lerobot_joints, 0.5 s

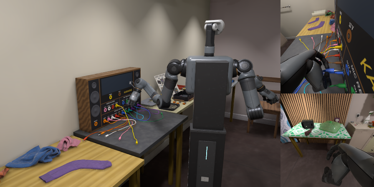R joints -26 14 9 137 -23 -104 125, 309 -498 206, 48 -24 -84, -61 -78 -13, 10, tips 17 28 107, 26 65 109, 6 44 75, -13 40 67. L joints 7 13 34 92 -26 -112 146, 321 618 124, 22 40 -89, 97 -3 22, 1, tips 16 -33 108, 25 -55 109, 6 -45 64, -14 -43 56. Torso joints 772. Base. Camera -1494 158 702, 95 19 -25, 19 -98 -1
{"right_j1.pos": -25.9, "right_j2.pos": 13.8, "right_j3.pos": 9.1, "right_j4.pos": 136.6, "right_j5.pos": -23.3, "right_j6.pos": -104.0, "right_j7.pos": 124.6, "right_grip.pos": 11, "right_thumb_x.pos": 16.9, "right_thumb_y.pos": 27.6, "right_thumb_z.pos": 107.4, "right_index_x.pos": 25.6, "right_index_y.pos": 65.0, "right_index_z.pos": 108.9, "right_middle_x.pos": 5.6, "right_middle_y.pos": 43.7, "right_middle_z.pos": 75.1, "right_ring_x.pos": -13.1, "right_ring_y.pos": 40.3, "right_ring_z.pos": 67.0, "left_j1.pos": 7.0, "left_j2.pos": 12.6, "left_j3.pos": 34.3, "left_j4.pos": 92.2, "left_j5.pos": -26.5, "left_j6.pos": -112.4, "left_j7.pos": 145.7, "left_grip.pos": 1, "left_thumb_x.pos": 16.1, "left_thumb_y.pos": -32.8, "left_thumb_z.pos": 107.5, "left_index_x.pos": 24.7, "left_index_y.pos": -55.0, "left_index_z.pos": 108.7, "left_middle_x.pos": 5.6, "left_middle_y.pos": -45.1, "left_middle_z.pos": 63.5, "left_ring_x.pos": -13.6, "left_ring_y.pos": -43.0, "left_ring_z.pos": 56.4, "t1.pos": 772.1, "forward.pos": 0.0, "left.pos": 0.0, "turn_left.pos": 0.0}

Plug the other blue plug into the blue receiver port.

{"right_j1.pos": -25.9, "right_j2.pos": 13.8, "right_j3.pos": 9.1, "right_j4.pos": 136.6, "right_j5.pos": -23.3, "right_j6.pos": -104.0, "right_j7.pos": 124.6, "right_grip.pos": 11, "right_thumb_x.pos": 17.6, "right_thumb_y.pos": 27.3, "right_thumb_z.pos": 107.6, "right_index_x.pos": 25.9, "right_index_y.pos": 65.2, "right_index_z.pos": 108.9, "right_middle_x.pos": 5.6, "right_middle_y.pos": 44.3, "right_middle_z.pos": 75.3, "right_ring_x.pos": -13.1, "right_ring_y.pos": 40.0, "right_ring_z.pos": 67.7, "left_j1.pos": 7.1, "left_j2.pos": 12.6, "left_j3.pos": 34.2, "left_j4.pos": 92.0, "left_j5.pos": -26.5, "left_j6.pos": -112.3, "left_j7.pos": 145.9, "left_grip.pos": 0, "left_thumb_x.pos": 18.7, "left_thumb_y.pos": -38.7, "left_thumb_z.pos": 105.0, "left_index_x.pos": 24.7, "left_index_y.pos": -49.4, "left_index_z.pos": 105.4, "left_middle_x.pos": 5.6, "left_middle_y.pos": -45.2, "left_middle_z.pos": 63.5, "left_ring_x.pos": -13.4, "left_ring_y.pos": -42.4, "left_ring_z.pos": 56.6, "t1.pos": 772.1, "forward.pos": 0.0, "left.pos": 0.0, "turn_left.pos": 0.0}
